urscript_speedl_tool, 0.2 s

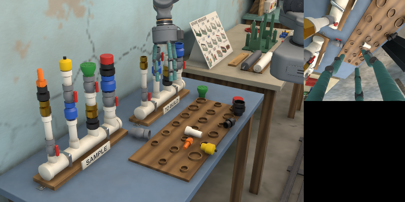R 63 504 1272, 7 94 -33, 71 19 68, 67. Base. Camera 1504, 0 43 90, 100 0 0

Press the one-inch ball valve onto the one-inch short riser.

speedl(in_tool([-0.002, -0.041, 0.099, 0.00, 0.04, 0.68]), a=5)
rq_move(122)
set_base([0.000, 0.000, 0.00])
